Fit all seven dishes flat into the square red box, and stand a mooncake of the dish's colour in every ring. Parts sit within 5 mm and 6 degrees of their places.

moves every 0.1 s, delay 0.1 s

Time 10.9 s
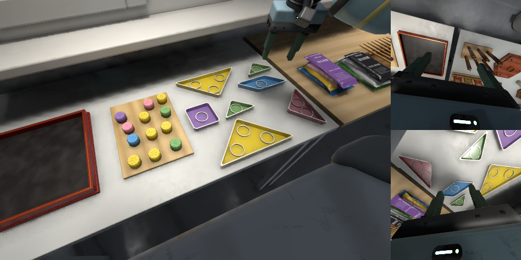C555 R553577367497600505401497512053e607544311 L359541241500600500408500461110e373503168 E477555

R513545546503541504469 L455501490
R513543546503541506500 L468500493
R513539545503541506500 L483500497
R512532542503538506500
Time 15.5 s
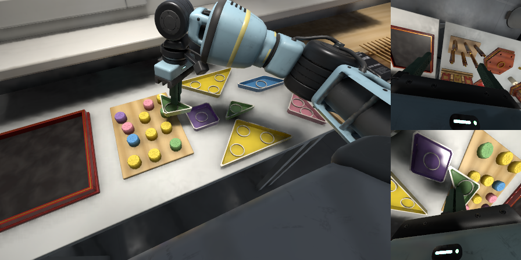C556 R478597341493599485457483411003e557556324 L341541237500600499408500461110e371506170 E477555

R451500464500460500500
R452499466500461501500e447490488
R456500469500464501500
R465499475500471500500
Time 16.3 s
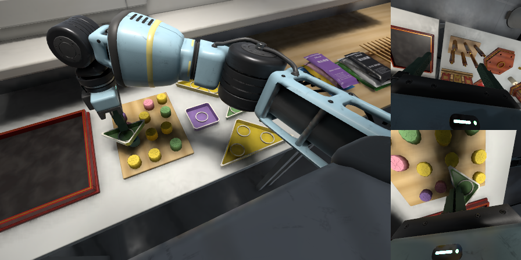C556 R447597319507599485539483409003e520552314 L341541237500600499408500461110e371506170 E477555

hold
hold
hold
B501504500
B503509500
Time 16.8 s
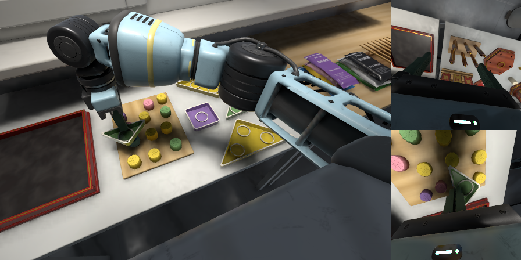C556 R447597319507599485539484409003e520552314 L341541237500600499408500461110e371506170 E477555

B505514500
B507519500
R499500500 B508523500
B509527500
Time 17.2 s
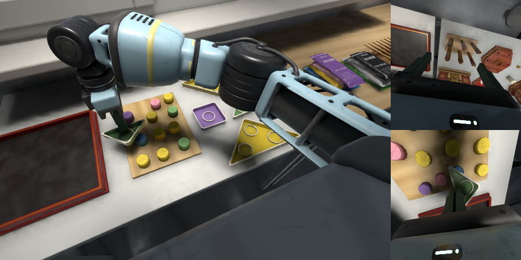C556 R447597319507599485539484409003e521552314 L341541237500600499408500461110e373506170 E477555

B510530500
B512532500
B512534500
B513536500
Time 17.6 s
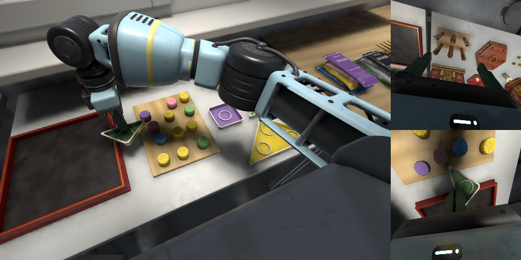C555 R447597319507599485539484409003e522552315 L341541237500600500408500461110e373506170 E477555

B513537500
B513537501
B513537501
B512536500
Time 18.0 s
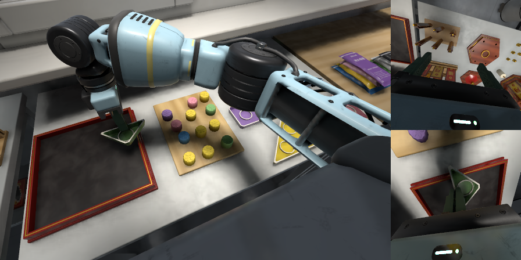C556 R447597319507599485539484409003e522552314 L341541237500600499408500461110e374506170 E477555

B512534500
B511532500
B510529500
B509525500
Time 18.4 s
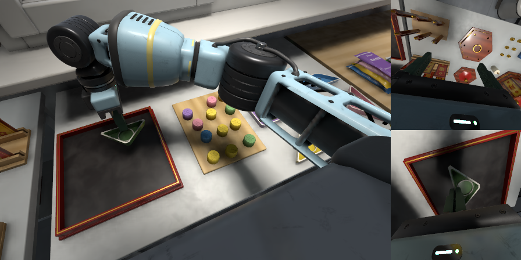C556 R447597319507599485539483409003e521552314 L341541237500600499408500461110e373506170 E477555

B508521500
B506518500
B504514500
B503509500
